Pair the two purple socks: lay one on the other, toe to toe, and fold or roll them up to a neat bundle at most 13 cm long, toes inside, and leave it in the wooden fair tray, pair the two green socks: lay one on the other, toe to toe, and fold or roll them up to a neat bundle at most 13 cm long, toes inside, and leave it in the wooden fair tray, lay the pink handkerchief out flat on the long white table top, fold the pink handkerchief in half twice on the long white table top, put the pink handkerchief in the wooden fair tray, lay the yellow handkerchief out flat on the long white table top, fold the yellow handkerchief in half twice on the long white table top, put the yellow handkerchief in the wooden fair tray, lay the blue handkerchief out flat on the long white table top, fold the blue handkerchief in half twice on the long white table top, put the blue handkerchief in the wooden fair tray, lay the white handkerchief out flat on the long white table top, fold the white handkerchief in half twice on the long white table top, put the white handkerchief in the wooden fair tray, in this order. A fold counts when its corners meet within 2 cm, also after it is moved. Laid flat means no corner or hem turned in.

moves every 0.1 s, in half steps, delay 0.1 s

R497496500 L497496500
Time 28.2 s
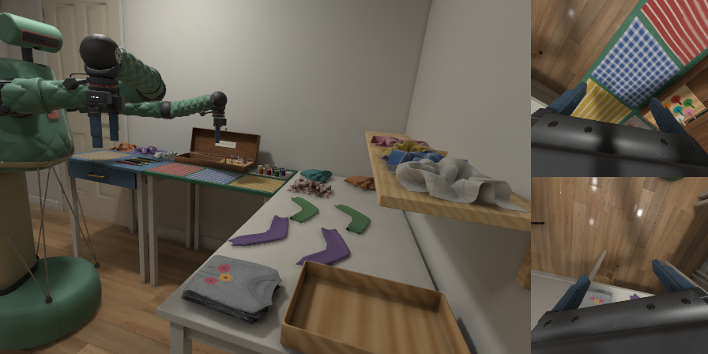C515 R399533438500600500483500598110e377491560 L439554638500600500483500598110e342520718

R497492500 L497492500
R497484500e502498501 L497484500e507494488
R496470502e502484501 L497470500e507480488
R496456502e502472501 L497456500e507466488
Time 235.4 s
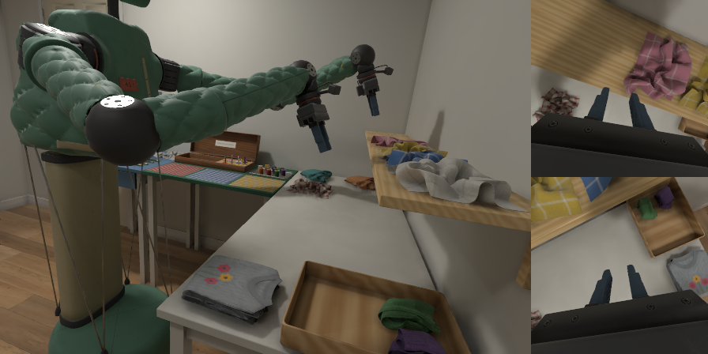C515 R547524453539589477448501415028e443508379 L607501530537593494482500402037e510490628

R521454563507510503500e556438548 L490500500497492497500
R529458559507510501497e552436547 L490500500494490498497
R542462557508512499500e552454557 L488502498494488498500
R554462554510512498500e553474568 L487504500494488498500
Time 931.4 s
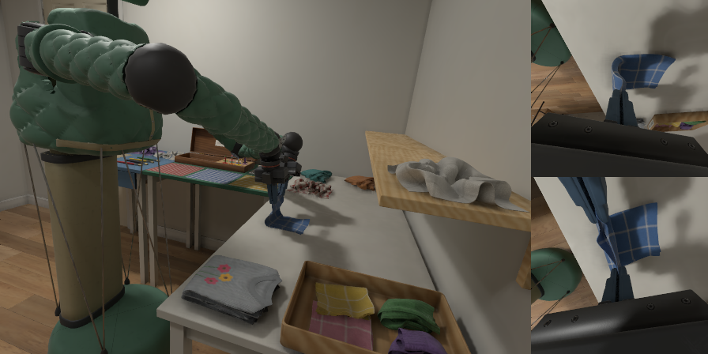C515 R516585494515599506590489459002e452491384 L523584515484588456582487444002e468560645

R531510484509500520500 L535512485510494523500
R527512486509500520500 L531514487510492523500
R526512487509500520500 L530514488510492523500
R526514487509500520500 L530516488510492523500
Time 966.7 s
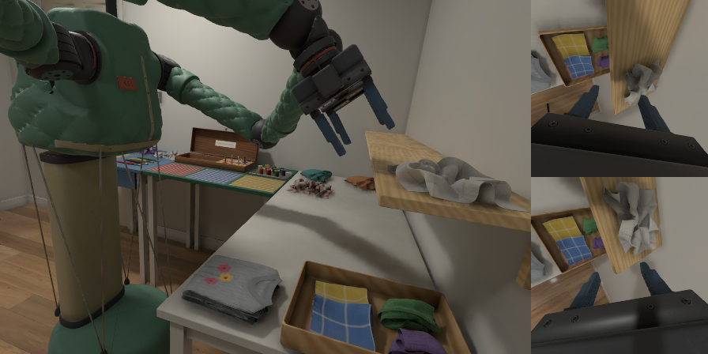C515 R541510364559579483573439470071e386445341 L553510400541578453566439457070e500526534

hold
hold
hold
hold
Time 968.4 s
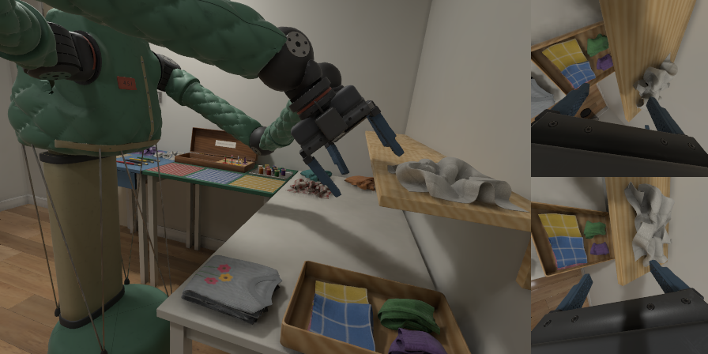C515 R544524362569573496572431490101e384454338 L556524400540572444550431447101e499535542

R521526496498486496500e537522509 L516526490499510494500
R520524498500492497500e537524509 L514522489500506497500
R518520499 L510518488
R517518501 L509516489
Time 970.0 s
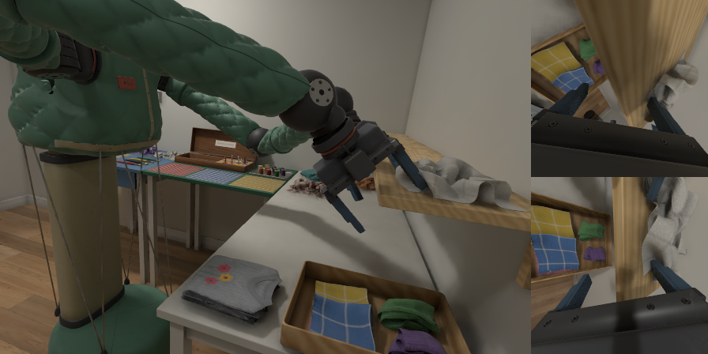C515 R554536361571571501571429497104e394459341 L562536392539571441543429444104e497535538

R497500503 L497500503
R498500506 L497500503
R499502504
R497502503
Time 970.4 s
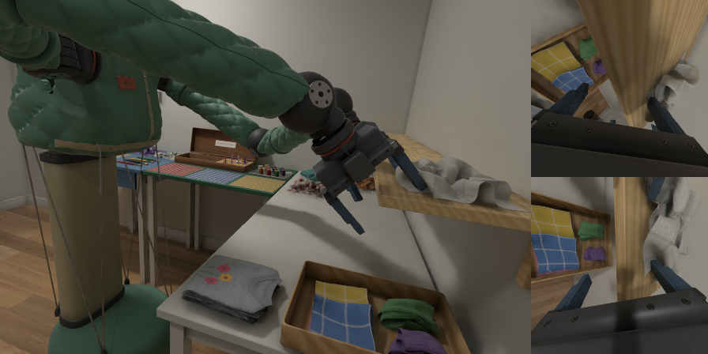C515 R554536361571570501570429497105e394459341 L562536392539570441543429444105e497536538

R497502503
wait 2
R496502505 L499500504
R489502507 L495500509500498500500
R481500508 L490500512500494500500
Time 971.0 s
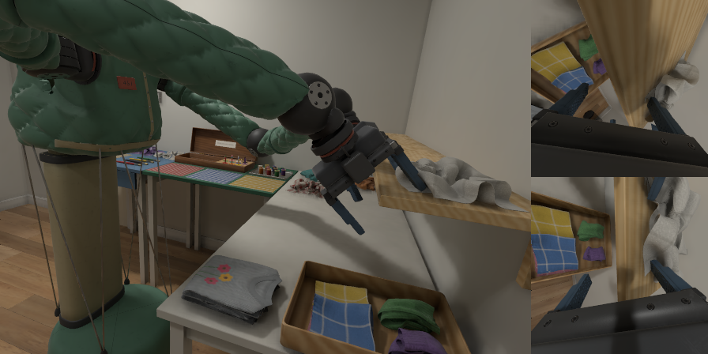C515 R554536361572570501570428497105e394460341 L562536393540570441542429444105e497536539

R477500510500502503500 L486498517502492501500
R477502510 L486498517502492501500
R478502511500502503500 L486500517502492501500
R478500511500504503500 L487500516502490501500
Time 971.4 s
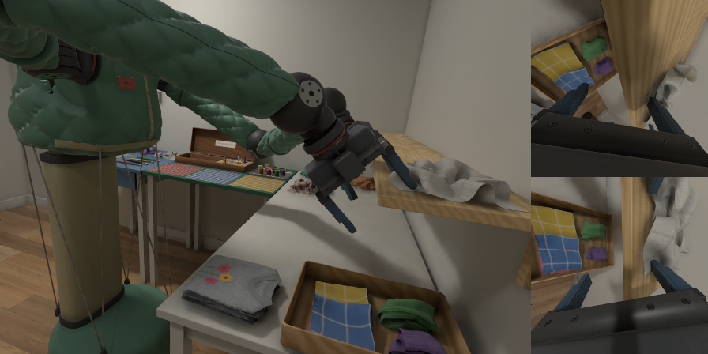C515 R551536362572570501570429497105e391460340 L560536395543570442545429446105e497538540

R477500510 L486500517502490501500
R477502510 L488500518502492501500
R477502510500502503500 L488500518502492501500
R478502511 L488500518502490501500
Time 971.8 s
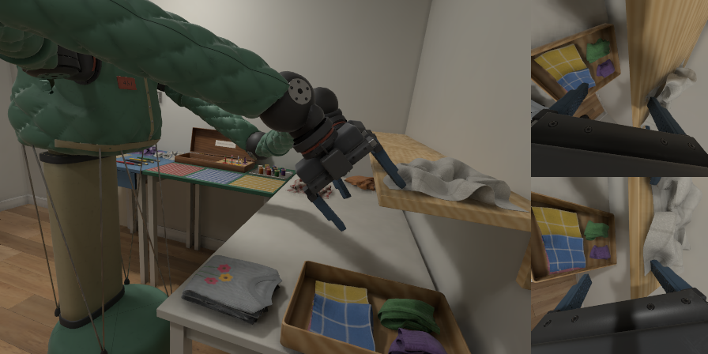C515 R547536363571570499570429495105e388460339 L558536398546570445548429449105e496540542

R477502510499504504500 L488500518502490501500
R477502510 L489500517502492501500
R477502510 L488500518502492501500
R478502511500502503500 L489500517502492501500
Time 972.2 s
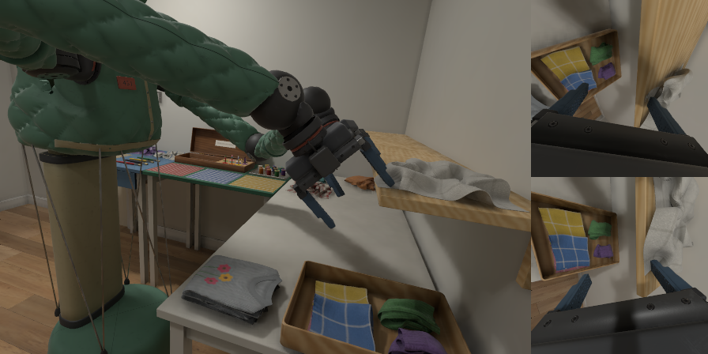C515 R542536364571571497570429494105e384460337 L555536401550570449551429452105e496542544

R485502509 L491500511502494501500
hold
L499500504
R496502505
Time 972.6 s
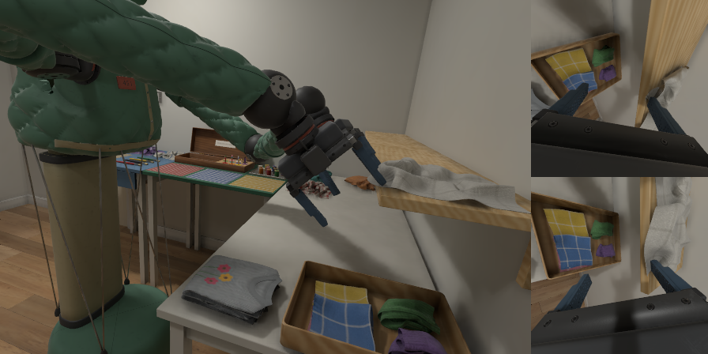C515 R540536365571571497571429494105e383461337 L554536403551570451553429454105e495543544

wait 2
L497496503500500500497
L499492504502500501500e506484489
L499486504503498503495e515470491
L499482504503498505500e518464491
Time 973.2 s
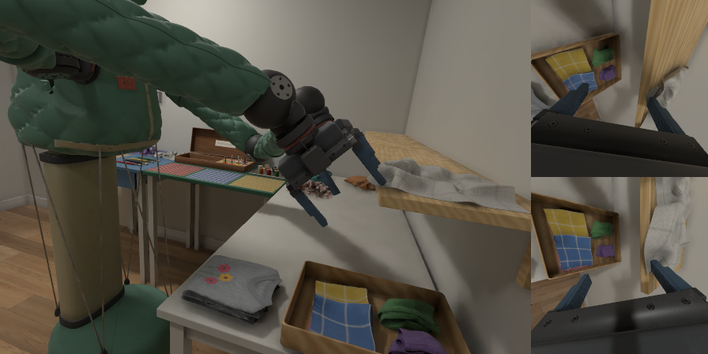C515 R540536365571571497571429494105e383461337 L554535403551571451553429453100e497540545

L497476503503500505497e517464488
L499472502504500511500e512464479
L497472500506498518495
L495472496506498521500
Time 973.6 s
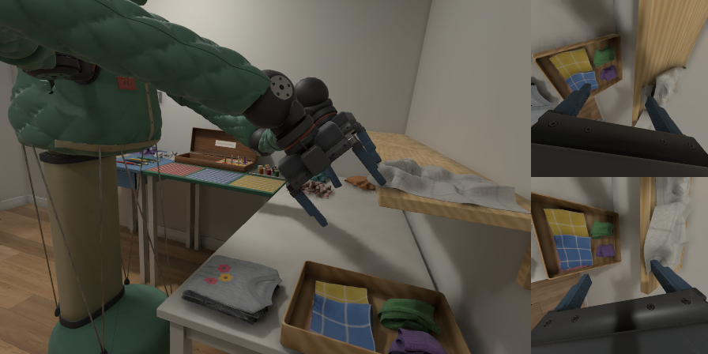C515 R540536365571571497571429494105e383461337 L554532403548574453556433452097e500535544

L496468492505498522497
L502464488505498522500
L503464487508498522496
L503458484508498522500
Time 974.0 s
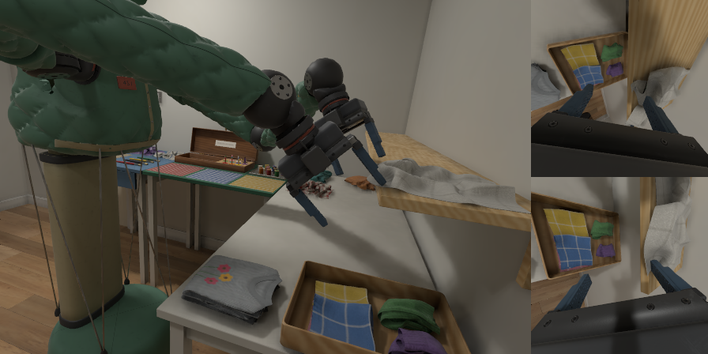C515 R540536365571571497571429494105e383461337 L554525400535584458568447450085e501526534

L501460483506500521500
L500472490503500513500
hold
hold
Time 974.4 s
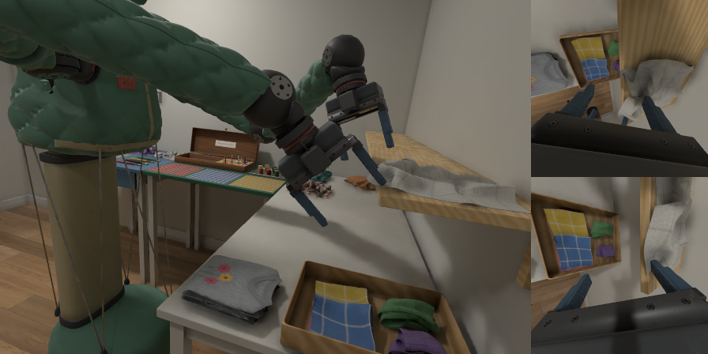C515 R540536365571571497571429494105e383461337 L554519397525589462574457448085e500520528

hold
L500508497499494489495
L502520491498488478490
L502526491497486472500
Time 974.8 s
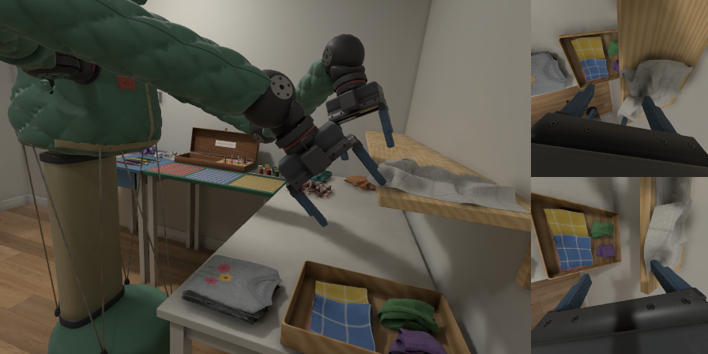C515 R540536365571571497571429493105e383461337 L555521396530587462573453451085e500521529

L505522494495486471489e501504506
L505522497495486471500e510488510
L507520501496486473500e512480510
L507520503498488480500e506488499
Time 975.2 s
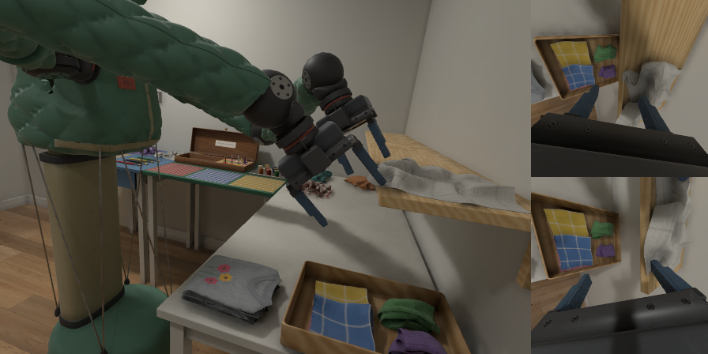C515 R540536365571571497571429494105e383460337 L556527395551578464567437459070e502521534

L506520502498490486496
L506516502499490489500
L506512505500490490500
L505506509
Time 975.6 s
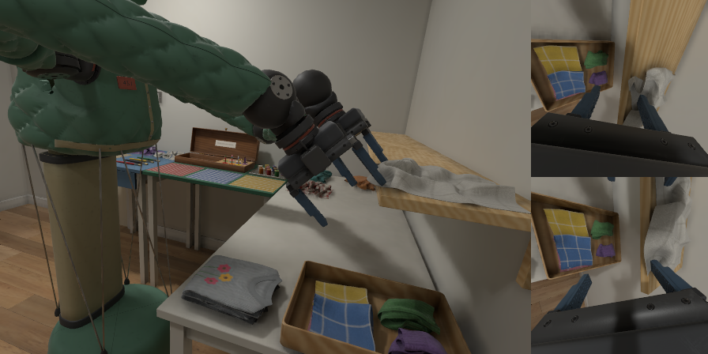C515 R540536365571571497571429494105e383461337 L558531395562571468562430465066e502522534

L503502513500498497500
L503498518
L504496521
L508496522
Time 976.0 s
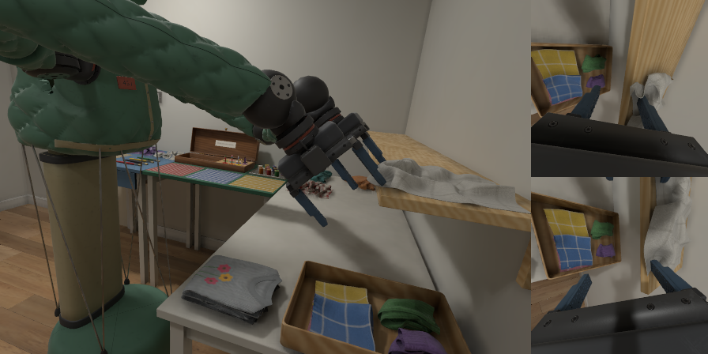C515 R540536365571571497571429494105e383461337 L559532397564570469562429466066e502522536

L506496521
L504496521
L504496521
L504498521
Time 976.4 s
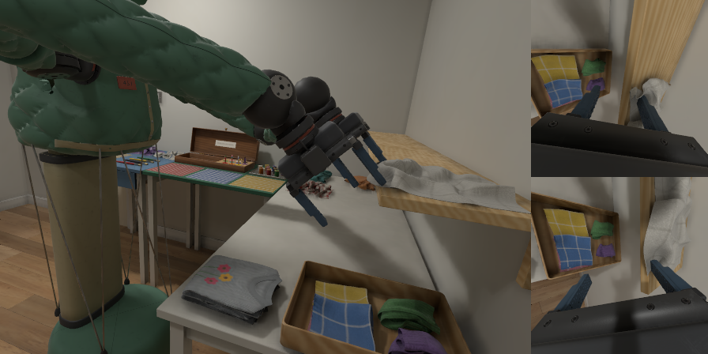C515 R540536365571571497571429494105e383461337 L561532401564570469562429466066e504523540

L505498519
L505496519
L504496521
L504496521
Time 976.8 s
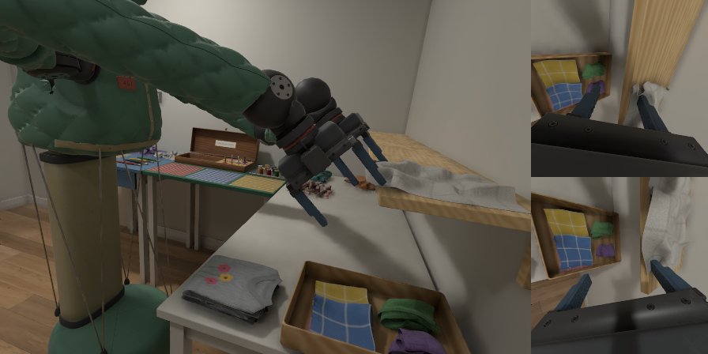C515 R540536365571571497571429494105e383461337 L562532405564570469562429466066e505524544

L505498522
L505498522
L504496521
L505496519
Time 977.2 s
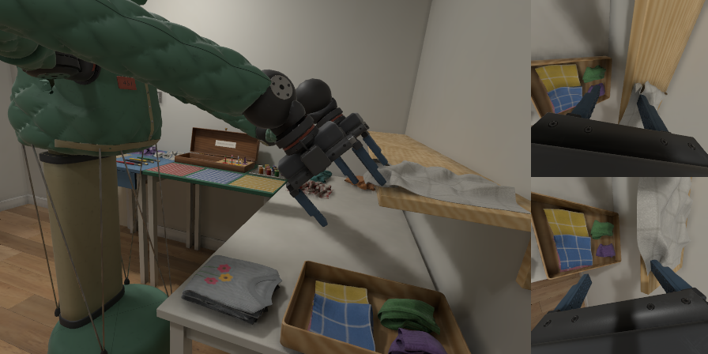C515 R540536365571571497571429494105e383461337 L563532409564570469562429466066e505525547

L506496521
L505496522
L505496522
hold
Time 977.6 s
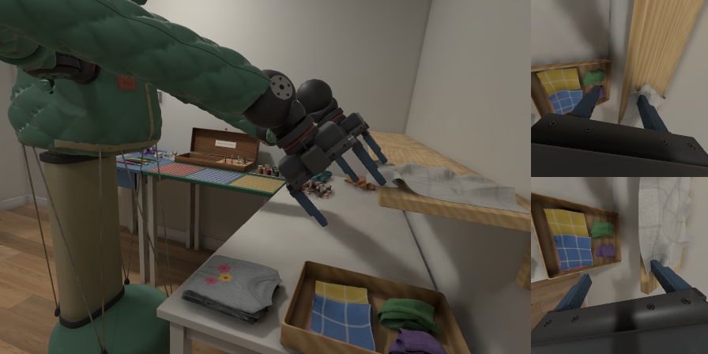C515 R540536365571571497571429494105e383461337 L565532413564570469562429466066e506525551

hold
L497496503
hold
hold
hold
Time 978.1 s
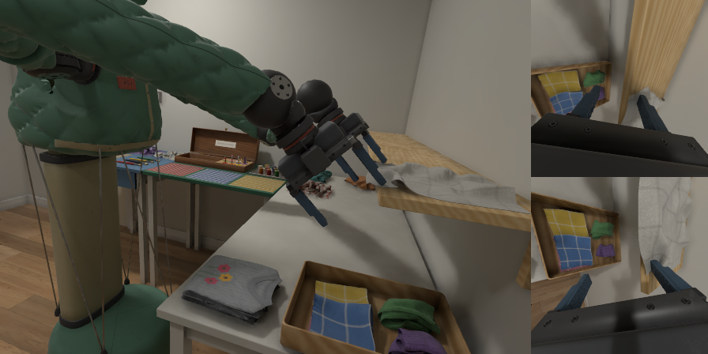C515 R540536365571571497571429494105e383461337 L565532414564570469562429466066e506526551

L494492498500498500500
L488490493498496499500
L483490492498496499500
L482494493498496499500
L481498498497496497500
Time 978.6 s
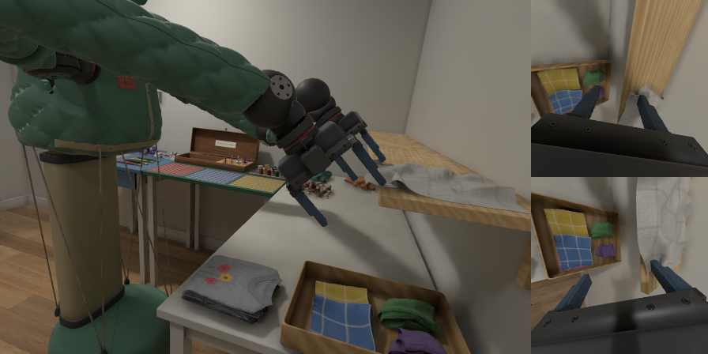C515 R540536365571571497571429494105e383461337 L563531412565570470562428468066e506525549

L480502499498494496500
L483504502498494496500
L486502502498496496500
L494502508
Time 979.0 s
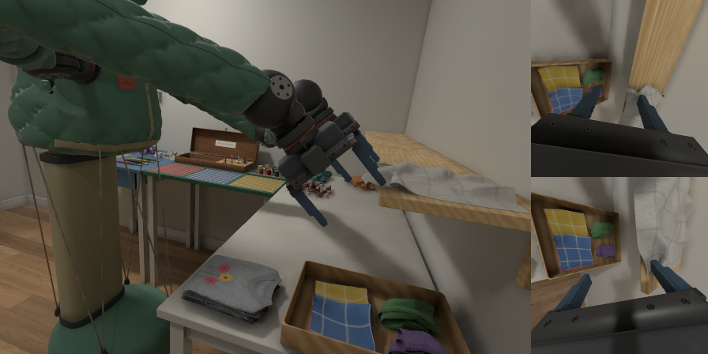C515 R540536365571571497571429494105e383461337 L559532411568568472561426472066e504528548

L497500510
L502500514
L502498517
L503498518
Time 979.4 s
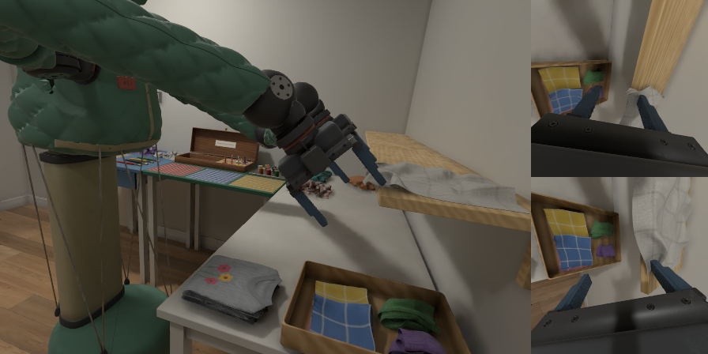C515 R540536365571571497571429494105e383461337 L559533413569567472561426472066e505528550

L503496518e502496504
L505496519
L504496521
L504498521
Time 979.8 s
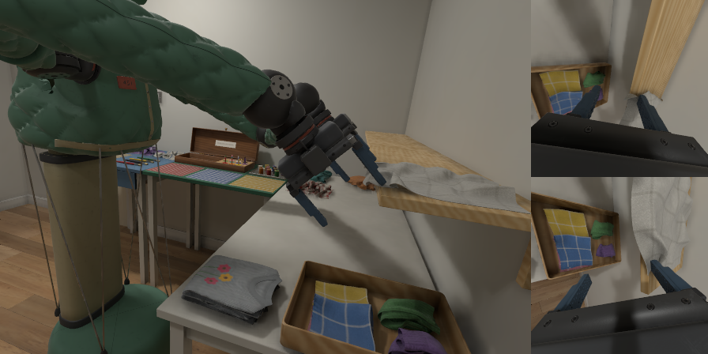C515 R540536365571571497571429494105e383460337 L560533417569567472561426472066e506528554

L504496521
L505496519
L505498519
L503498515
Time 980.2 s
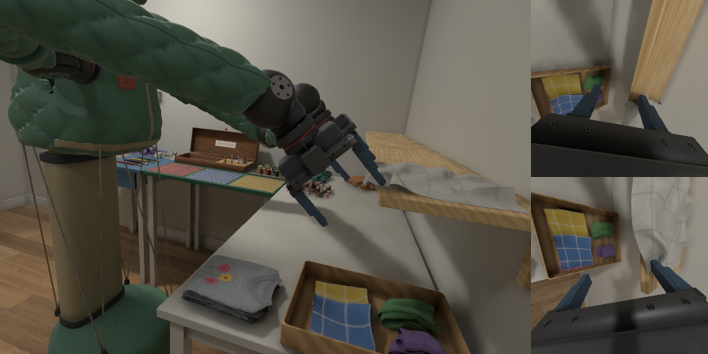C515 R540536365571571497571429494105e383460337 L561533420569567472561426472066e506528556

L502496510
L503490503499502502500
L504484498499506504500
L506482492498508506500
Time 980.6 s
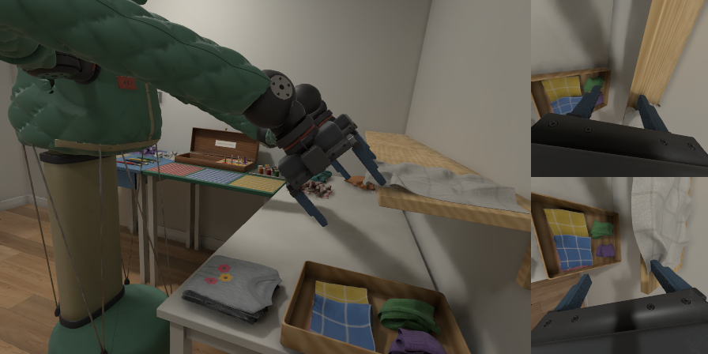C515 R540536365571571497571429493105e383460337 L562532421568568471561426472066e506528558

L509484489498508506500
L509492489499508504500
L509498489500508503500
L507502488500506503500
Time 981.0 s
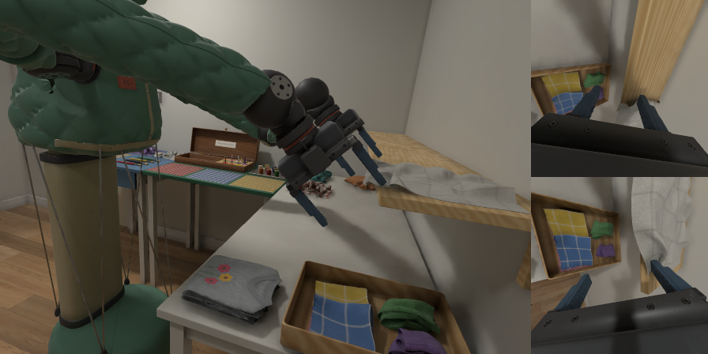C515 R540536365571571497571429494105e383460337 L565530419563570467562428468066e507527556

L507504488499506502500
L503502493499504502500
L501500498
hold
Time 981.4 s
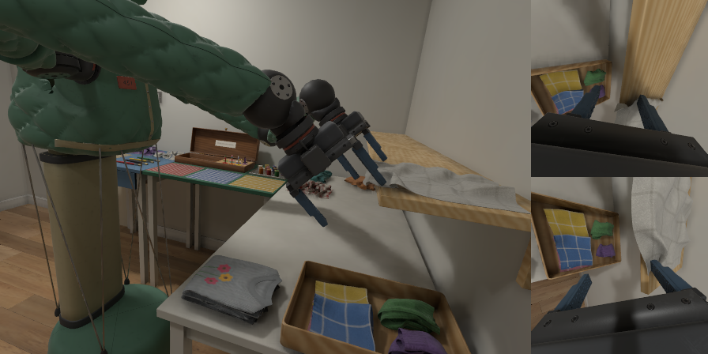C515 R540536365571571497571429494105e383460337 L566531416561571465562429466066e507526555

hold
hold
L490490497498496499500
L482486491498494499500
L480484486497492497500
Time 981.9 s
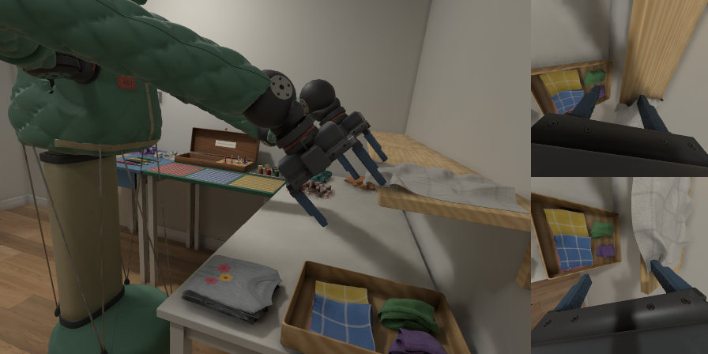C515 R540536365571571497571429493105e383460337 L565531415562570465563429468066e506526554

L486486486497492497495
L494490485498494499500
L501492483500496500491
L507494482500496500500
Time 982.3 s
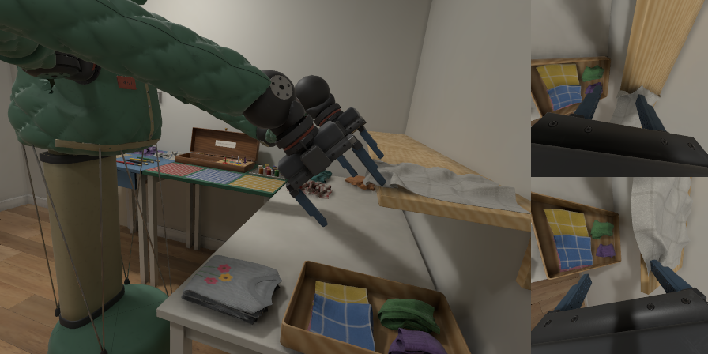C515 R540536365571571497571429494105e383460337 L563529412564569467563428471061e506526550

L507494482500494500495
L508496486500494500500
L505494491498496499487
L501492498
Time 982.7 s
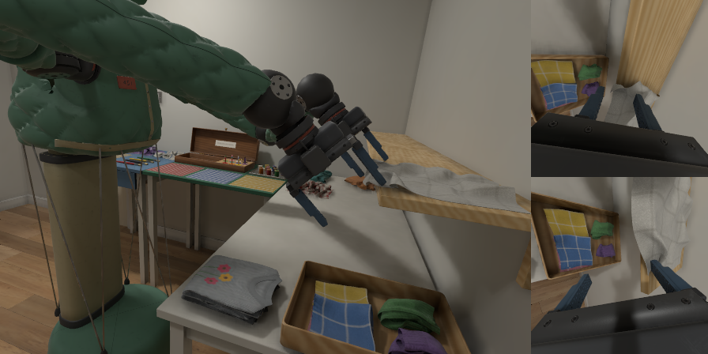C515 R540536365571571497571429494105e383460337 L565529408565570470564428474052e505524545

L497488503500498500487
L495484506
L492484507500500500491
L493484505
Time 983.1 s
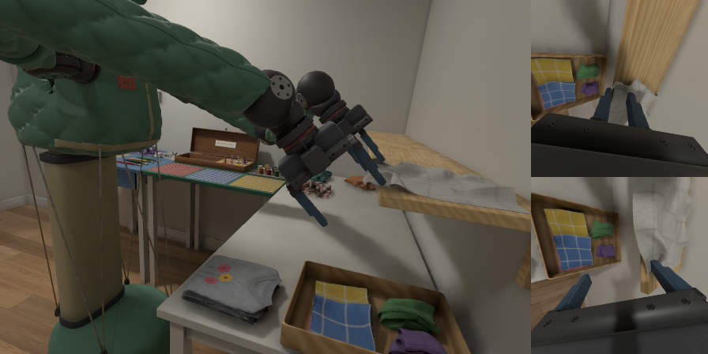C515 R540536365571571497571429494105e383460337 L564527408566569470565428475018e505523544

L495484503500500500495e502488491
L495486503
L496488505500500500497
L495492503
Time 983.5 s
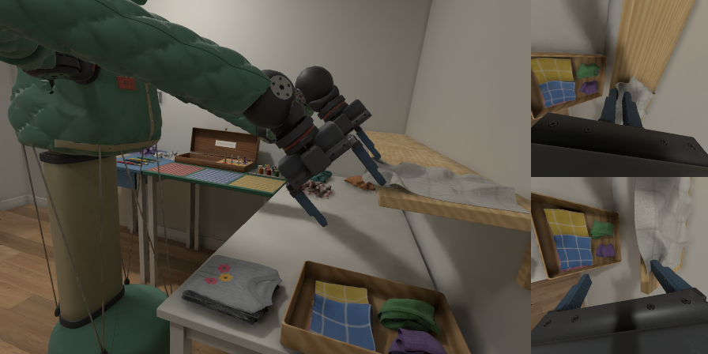C515 R540536365571571497571429494105e383461337 L564525408566569471564428474012e506522544

L495496503
hold
hold
hold
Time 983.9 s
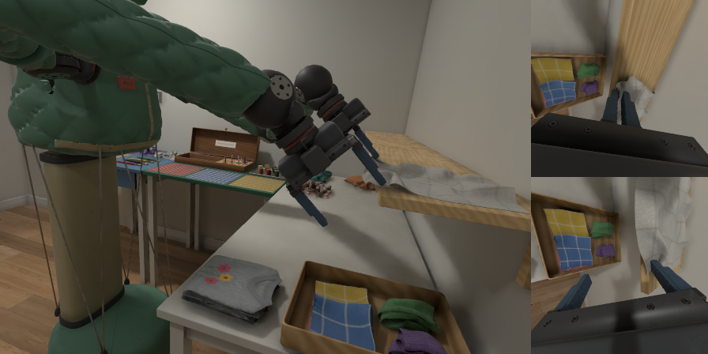C515 R540536365571571497571429494105e383461337 L563524408566569470564428474008e506522544

L497498503500500500503
L497498503500500500503
L497496503498500499495
L497496503
hold
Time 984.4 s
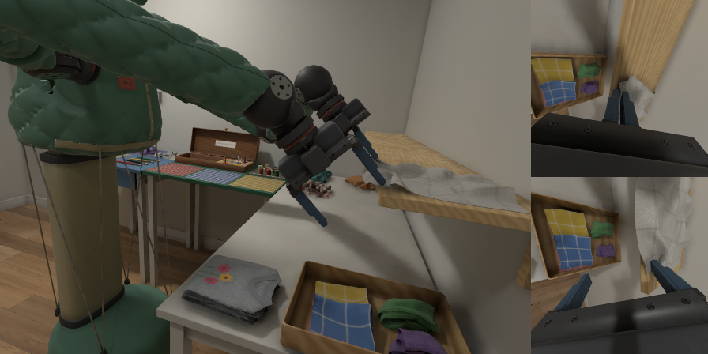C515 R540536365571571497571429494105e383461337 L563524408566569470564428475002e506522545

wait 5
L499496504
hold
L499496507
L501496508
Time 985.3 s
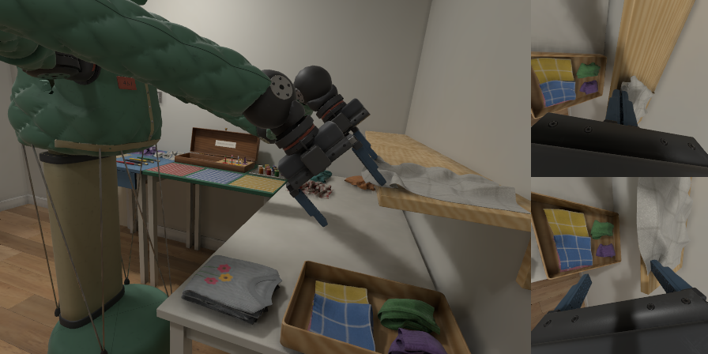C515 R540536365571571497571429494105e383461337 L563524408566569470564428475002e506522545

L501496511
L503496513
L503498515
L505498517
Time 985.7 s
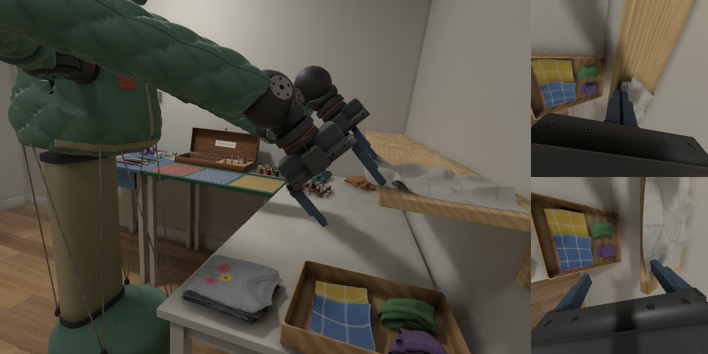C515 R540536365571571497571429494105e383461337 L564524410566569470564428475002e506522547

L506496518
L505496519
L505496519
L505496519
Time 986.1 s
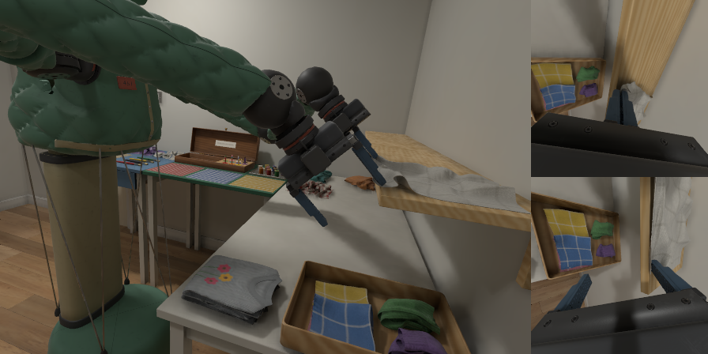C515 R540536365571571497571429494105e383461337 L565524413566569470564428475002e507523549

L503496513
hold
L499496504
hold
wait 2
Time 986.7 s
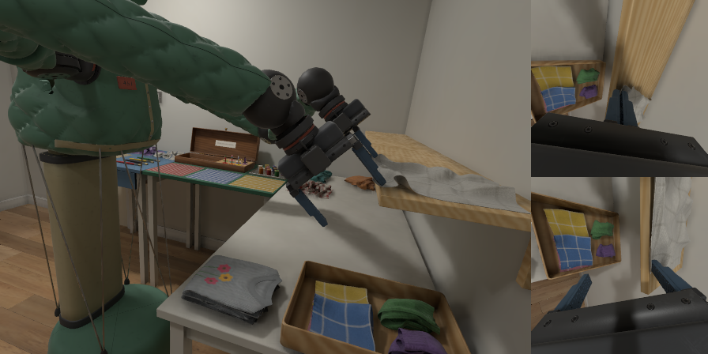C515 R540536365571571497571429494105e383461337 L566524415566569470564428475002e507523551

hold
L499496504
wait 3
L500496503500500500495
hold
L497496503
hold
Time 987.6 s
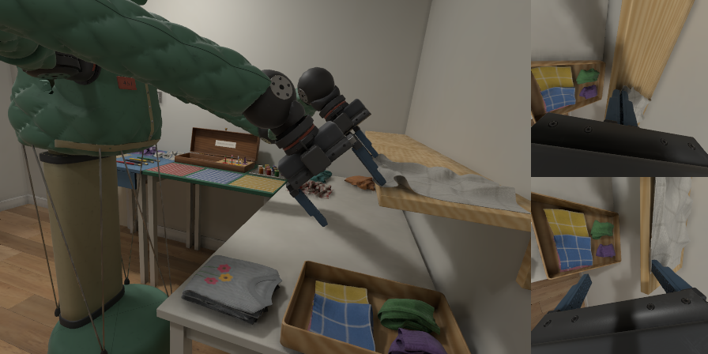C515 R540536365571571497571429494105e383461337 L566524415566569470564428475002e507523551

hold
hold
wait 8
R496502505499504502500 L495498503499502502500
R495502506500508500500 L492498504
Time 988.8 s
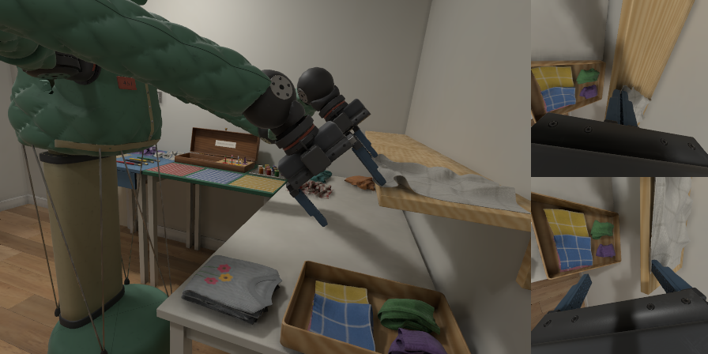C515 R540536365571571496570429493105e383461337 L566524415566569470564428474002e507523551

R495502506502510501500 L489500504499502502500
R495500506500508503500 L487500503499502502500
R495500506500508503500 L487498503497502500500
R497500507500508503500 L489498504497502500500
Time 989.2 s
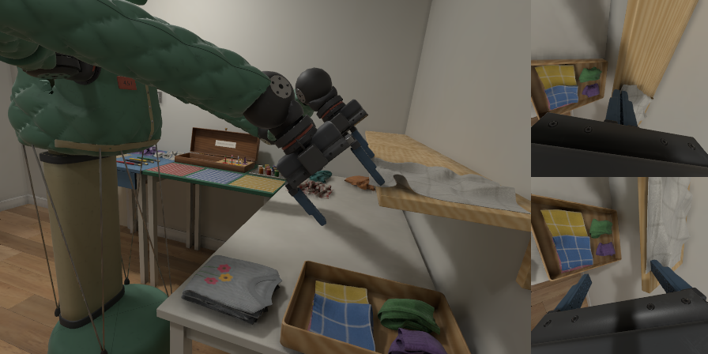C515 R540536365570571492570429489105e383461337 L564525416565570468565428474002e507524552

L492498504499502502500
hold
R496500505500502500500
hold
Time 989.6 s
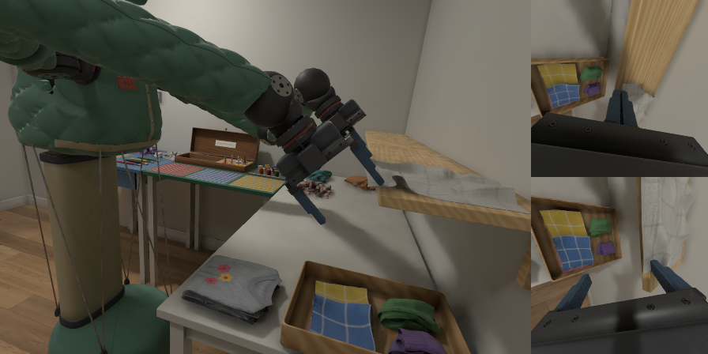C515 R540536366570571490569429487105e383462337 L563525416564570467565428474002e507525553

hold
hold
R502492504502502501492
R506484505502506501484
R509478505502508501500
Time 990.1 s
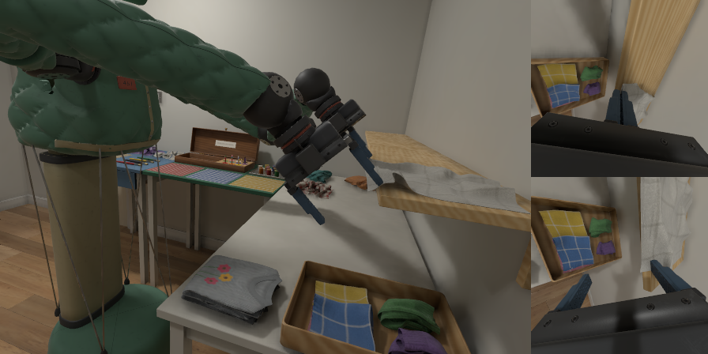C515 R540536366570571490569429486094e384461337 L563525416564570467565428474002e507525553

R508478506502506501500
R503482505
R499490504500502500500
hold
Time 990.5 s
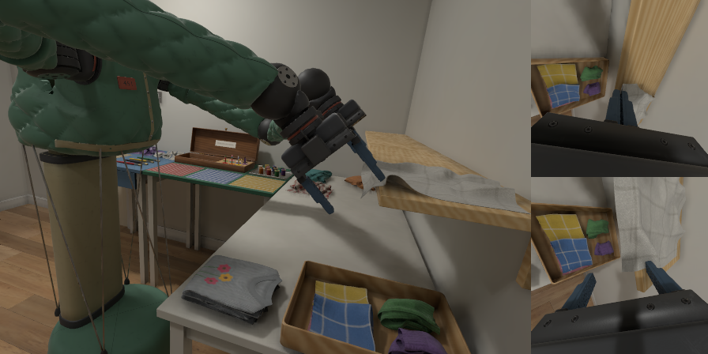C515 R542533366569571488569430482089e385460338 L563525416564570467565428474002e507525553

hold
hold
hold
hold
